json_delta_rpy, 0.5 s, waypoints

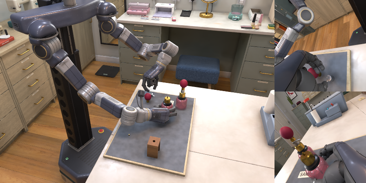R 606 44 54, -21 90 -38, 97 23 0, 51, tips 15 13 124, 24 80 125, 6 79 125, -10 43 56, -22 42 51. L 454 129 67, 15 -9 -99, 52 85 0, 27, tips 15 -27 124, 23 -69 125, 6 -68 125, -10 -40 66, -21 -39 59. Base. Camera 1031 -755 767, -50 66 -56, 80 60 -1

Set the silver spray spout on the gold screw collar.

{"right": {"position": {"x": -0.1, "y": -0.2, "z": 0.5}, "rotation": {"roll": 0.1, "pitch": -0.1, "yaw": 0.0}, "grip": 0.38, "thumb": {"thumb_x": 1.0, "thumb_y": 19.1, "thumb_z": -2.0}, "index": {"index_x": -1.1, "index_y": -10.1, "index_z": -1.0}, "middle": {"middle_x": -0.1, "middle_y": -10.1, "middle_z": -2.9}, "ring": {"ring_x": -0.3, "ring_y": -1.6, "ring_z": 1.5}, "little": {"little_x": 0.3, "little_y": 0.2, "little_z": -0.3}}, "left": {"position": {"x": 0.0, "y": 0.0, "z": -36.0}, "rotation": {"roll": 0.0, "pitch": -0.1, "yaw": 0.0}, "grip": 0.24, "thumb": {"thumb_x": 0.1, "thumb_y": -0.2, "thumb_z": 0.5}, "index": {"index_x": 0.0, "index_y": 2.5, "index_z": 0.0}, "middle": {"middle_x": 0.0, "middle_y": 0.8, "middle_z": 0.7}, "ring": {"ring_x": 0.0, "ring_y": 0.1, "ring_z": 0.3}, "little": {"little_x": 0.3, "little_y": 0.0, "little_z": 0.0}}, "base": {"forward": -0.2, "left": -0.3, "turn_left": 0.0}}
